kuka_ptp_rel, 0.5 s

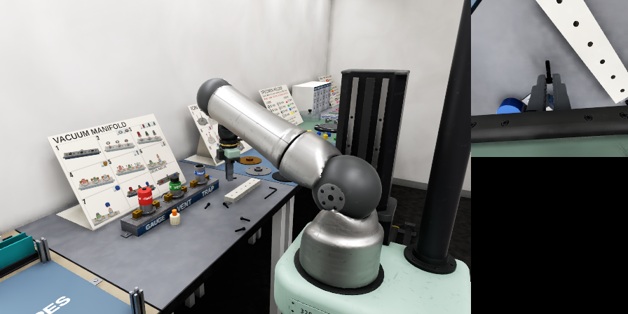R joints 102 68 -53 70 54 67 60, -363 -510 40, 0 0 -100, 59 81 0, 9. Torso joints 513. Base. Camera 582 109 494, -81 -50 -31, -53 85 -1

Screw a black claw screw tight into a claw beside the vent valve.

PTP_REL {A1 1.44, A2 -1.03, A3 3.02, A4 -1.12, A5 -3.29, A6 -0.89, A7 -16.36}
GRIP(0.3)
